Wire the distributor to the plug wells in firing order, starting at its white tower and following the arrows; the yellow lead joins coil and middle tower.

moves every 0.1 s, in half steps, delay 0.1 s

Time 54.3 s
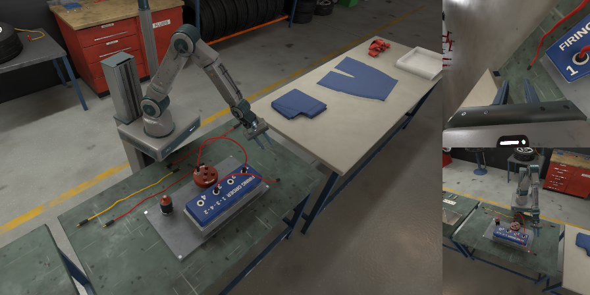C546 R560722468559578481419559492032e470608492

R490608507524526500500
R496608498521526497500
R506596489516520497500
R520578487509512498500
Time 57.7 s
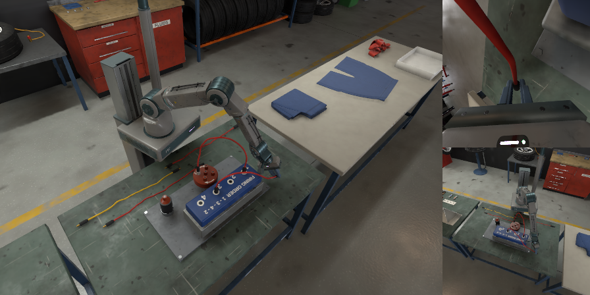C546 R581767466554583485421556527014e502641482

R426448559469512507500
R411450542467512511500
R400452526467512517500
R393454507468512518500e459480675
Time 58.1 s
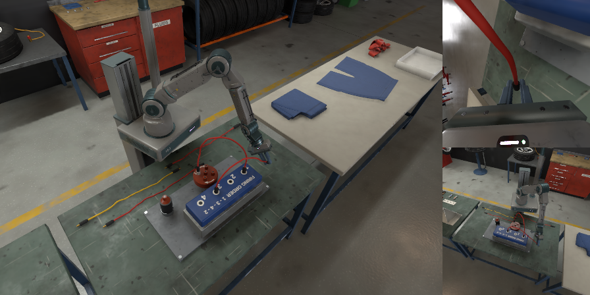C546 R565756477547580464420556519014e498630516

R394458496471514521500e455496665
R404462489475512520500e455504632
R417468489481510517500e461494573
R421474488482510519500e470474511
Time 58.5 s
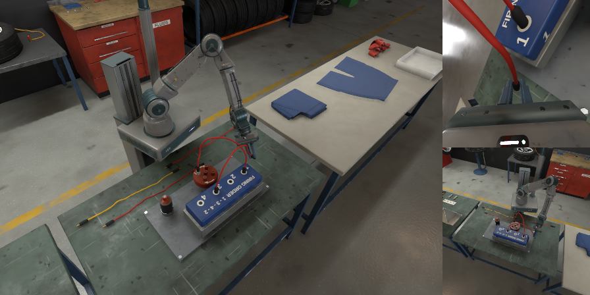C546 R544747476533577446414548516014e489628541

R409472485483512526500e471456467
R393468483483514532500
R386466484486516535500
R386468484490516536500
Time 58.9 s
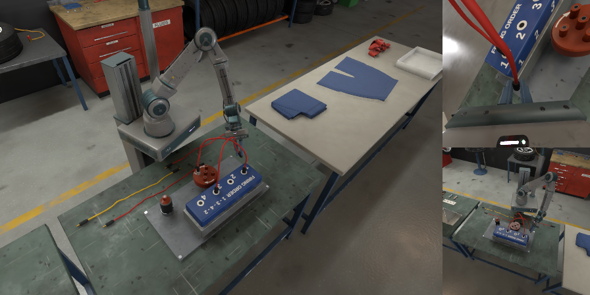C546 R525741473514574434408534518014e482619534

R389472482493516536500
R392474476495516537500
R398482468498514534500
R406490458501512528500e496490471
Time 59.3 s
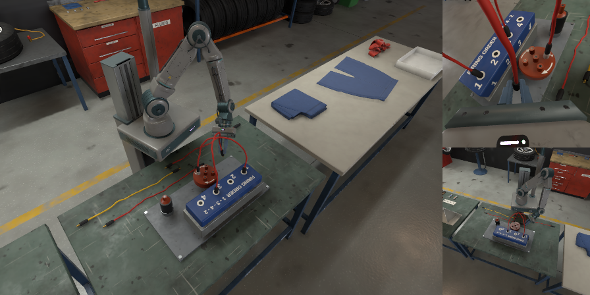C546 R502735469488571431404511527014e477613525

R427500452500508518500
R454506455
R479508471
R492504488
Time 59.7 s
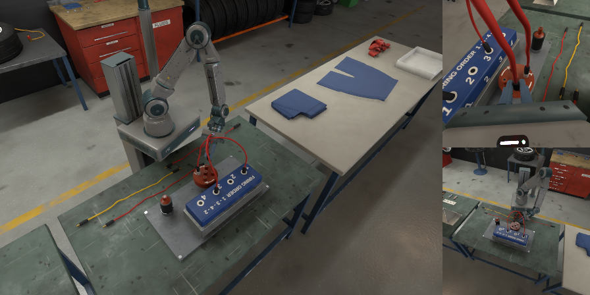C546 R489736460477569432405500532014e479613522

hold
hold
hold
hold
R500514503
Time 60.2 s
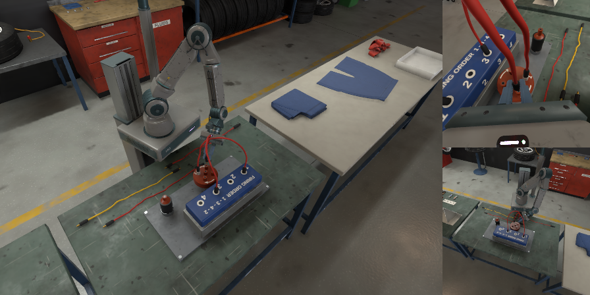C546 R488736459477569431405500532014e479613522

R500526506
R500524503
R499516499
R496514493500500500500
